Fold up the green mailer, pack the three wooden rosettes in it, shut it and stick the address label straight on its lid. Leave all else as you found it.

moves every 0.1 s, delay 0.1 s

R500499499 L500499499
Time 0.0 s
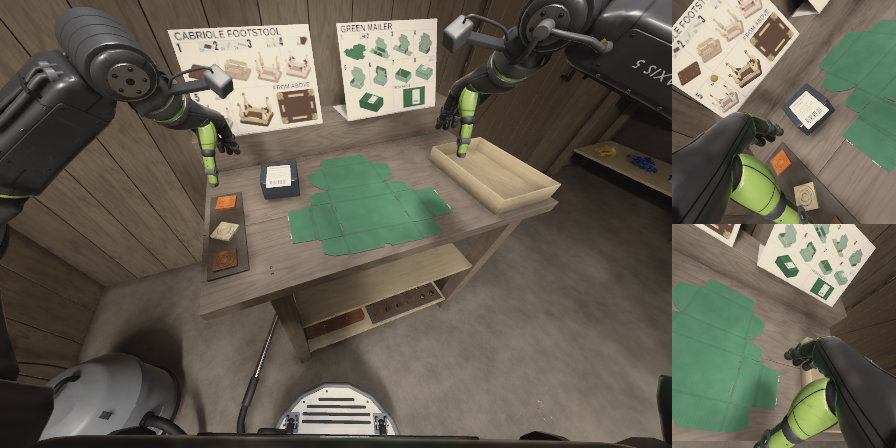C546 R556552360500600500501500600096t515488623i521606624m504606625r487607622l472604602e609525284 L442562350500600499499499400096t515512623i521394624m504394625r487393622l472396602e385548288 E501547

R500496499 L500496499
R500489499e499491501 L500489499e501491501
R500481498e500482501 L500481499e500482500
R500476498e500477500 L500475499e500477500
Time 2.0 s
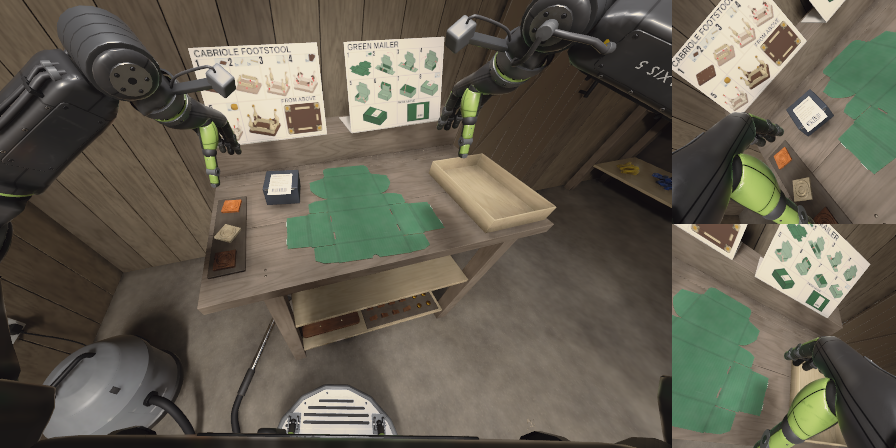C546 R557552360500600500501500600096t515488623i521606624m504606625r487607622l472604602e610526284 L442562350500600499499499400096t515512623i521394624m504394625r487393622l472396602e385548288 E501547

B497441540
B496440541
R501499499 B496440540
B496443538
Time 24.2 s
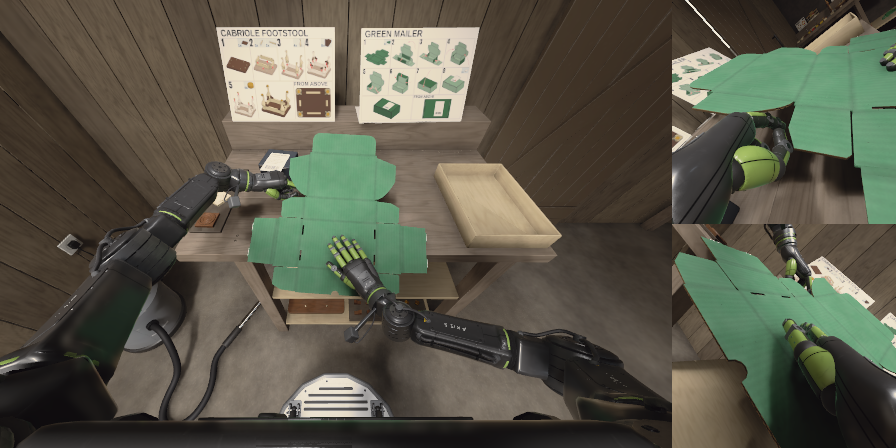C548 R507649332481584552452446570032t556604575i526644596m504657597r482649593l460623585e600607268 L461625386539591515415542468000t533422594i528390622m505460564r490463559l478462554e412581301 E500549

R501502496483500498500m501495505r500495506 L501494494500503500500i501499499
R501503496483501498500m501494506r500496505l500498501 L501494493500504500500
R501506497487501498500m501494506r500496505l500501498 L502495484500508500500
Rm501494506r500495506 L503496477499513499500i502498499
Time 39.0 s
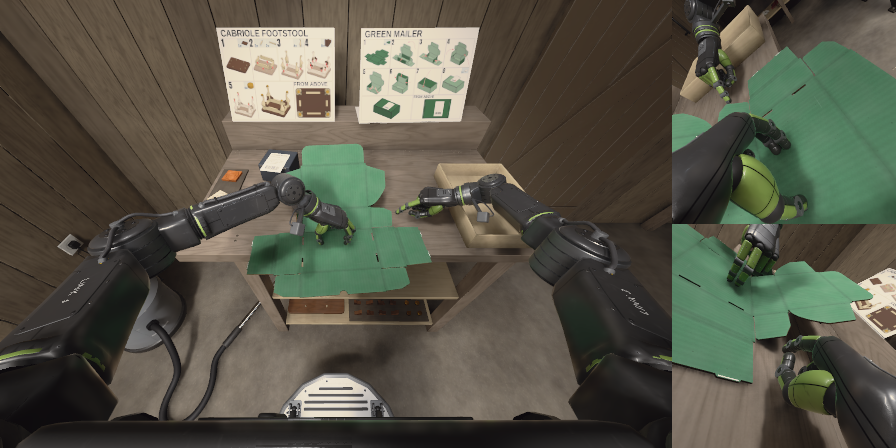C548 R564635376467594509410466526000t533578594i529610621m505541564r490538559l478537555e594576299 L497632350500600500401500489057t516491625i524420625m506418625r490460566l479461560e414577304 E500549

Lt499497500i500497500
Lt499496500i500497500
Li500497500
R499499500 Li500496500
Lt498495500
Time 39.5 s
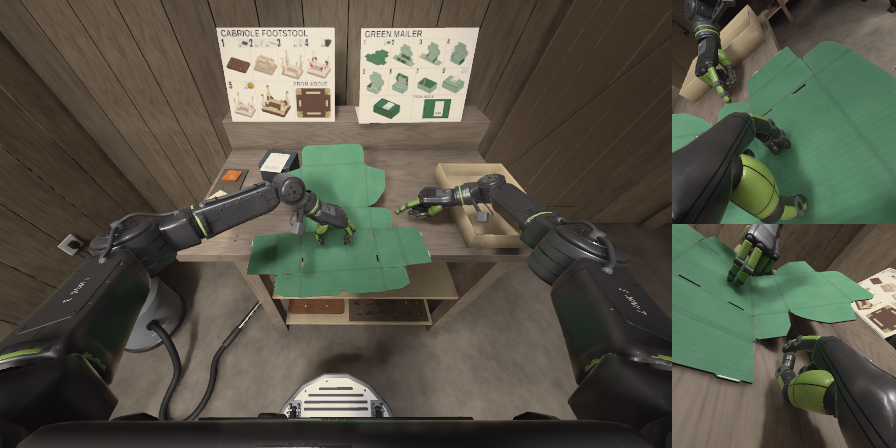C548 R564635376467594509410466526000t533578594i529610621m505541564r490538559l478537555e593576299 L497632350500600500401500489057t516490624i524419625m506418625r490460566l479461560e414577304 E500549

R498499500
Lm501500501
Lt498495500
Li500496501
R493502499500499500500 L498509498t497494500
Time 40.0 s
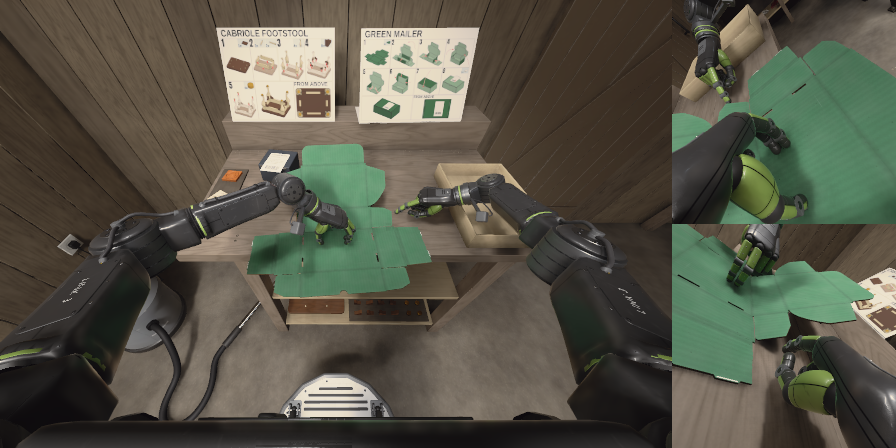C548 R563635376467594509410466525000t533578594i529610621m505541564r490538559l478537555e593576299 L497632350500600500401500489058t516490624i524417625m507417625r490460566l479461560e414577304 E500549

R483506498500498500500 L498507498
R476509497500498500500 Lt497494500
R476509497500498500500 Lt497494500m500501500
R485501490500497499500i501502499
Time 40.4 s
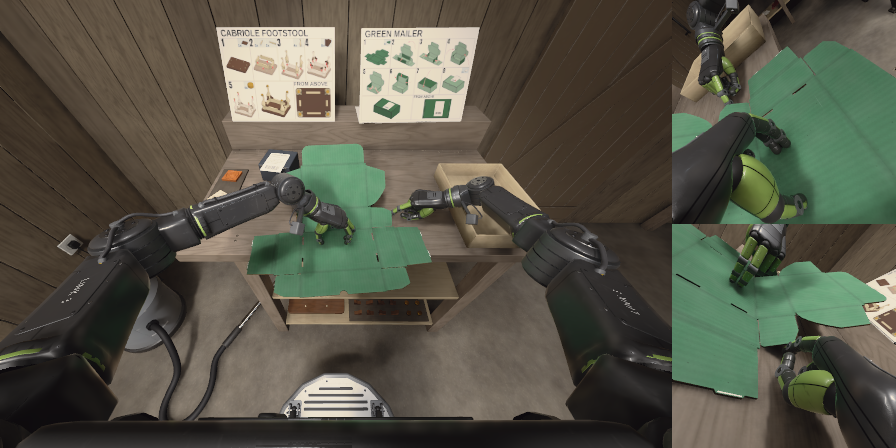C548 R556638376466594508409465524000t532578594i526606623m505541564r490537559l478537555e592578299 L497632350501600500401501489056t515489624i524418626m507418625r490460566l479461560e413577304 E500549

R494491481500498498500
R503483476500500496500i501502499e537486478 Li500497499
R500482473499500496500e533482479
R492484473499501496500i502502499
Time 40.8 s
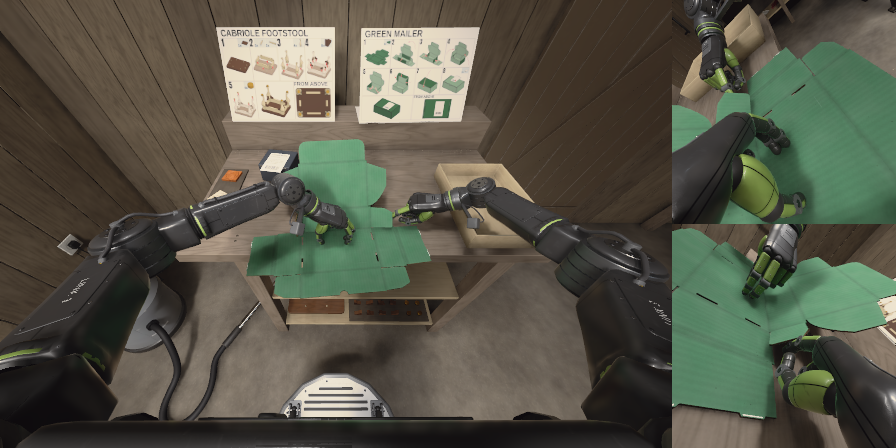C548 R555633366471595507407470523000t532578594i528610621m505541564r490538559l478537555e605574291 L497632350500600500401500489056t515488624i524415625m506418625r490460566l479461560e414577304 E500549

R486487473499503495500 L498507498i500502500
R480489476498507495500 Lm500499500
R477490480498512496500i501500500
R474492485499515497500 Lt498496499
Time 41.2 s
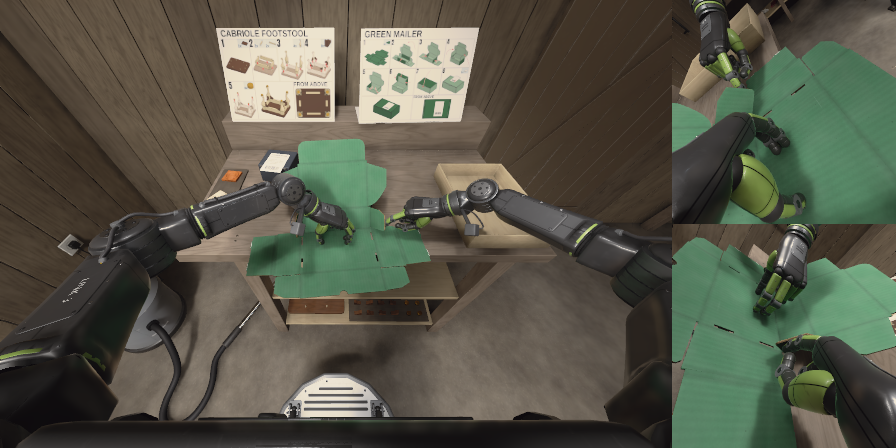C548 R548629356479598507408478534000t532578594i530611621m505541564r490538559l478537555e614567284 L497632350500600500401500489056t515488624i524416625m506418625r490460566l479461560e414577304 E500549

R472494490500516499500 Li500502500
R472497496500516500500i500501500e497480509 Lm500499501
R474500501499514500500e492481514 Li500502501
R476502504500513501500i499501500e488484517 Lm500498501
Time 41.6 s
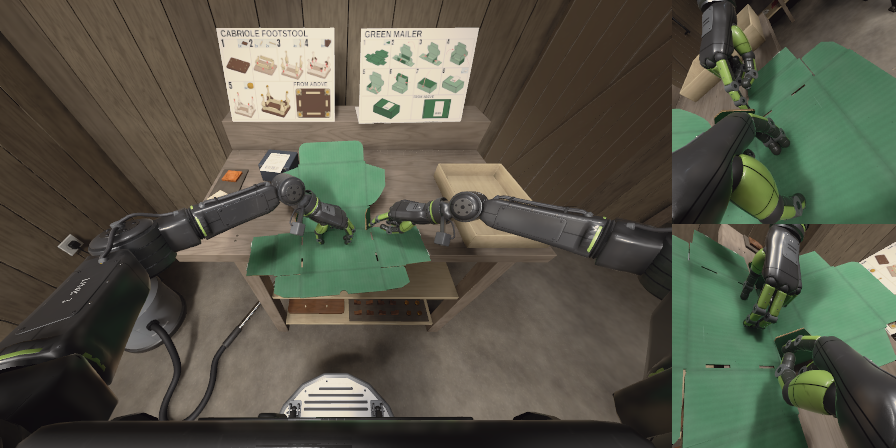C548 R537628354484598511418480554000t532578594i530610622m505541564r490538559l478537555e614559286 L497632350500600500401500489056t514489624i524417625m506418625r490460566l479461560e414577304 E500549

R478507510500510501500e483491520 Li500503501
R481510513500507501500 Lt500497500
R489507510500504500500 Lt500497501i500503500
R496502503
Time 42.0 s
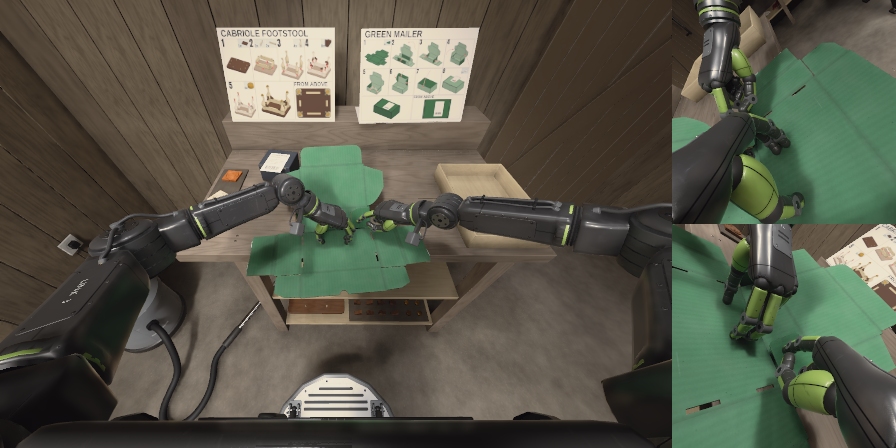C548 R529632359484598513425479563000t532578594i529610622m505541564r490537559l478537555e608558293 L497632350501600500401501489055t514487624i524417626m506418626r490460566l479461560e414577304 E500549

R500499500500501500500 Lt500498501
R503498498500500500500
R511493495500495499500e509501491 Lt501498500
R519487492500491499500e515504484
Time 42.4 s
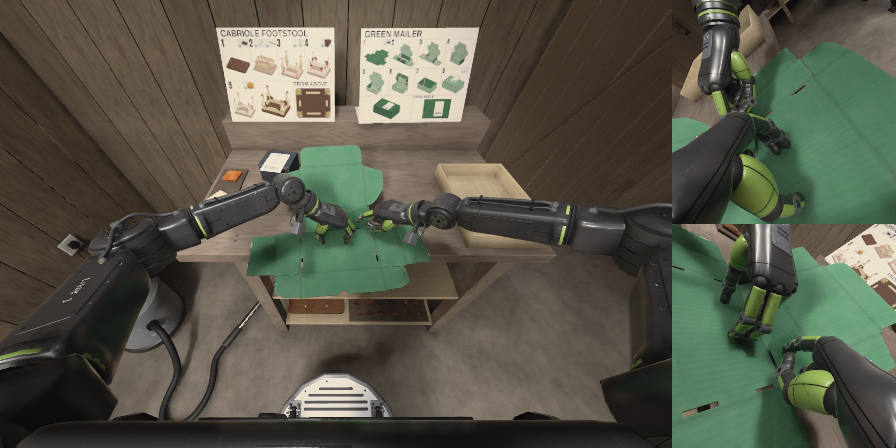C548 R531630358484598513424479561000t532578594i529611621m505541564r490538559l478537555e609558291 L497632350500600500401500489055t514487625i524418626m506418626r490460566l479461560e414577304 E500549

R524488494500488500500 Lt501499500i500502499
R524492500500486501500
R523497505500485501500i500499500 Lt502499500
R522500509501485501500 Li500499500
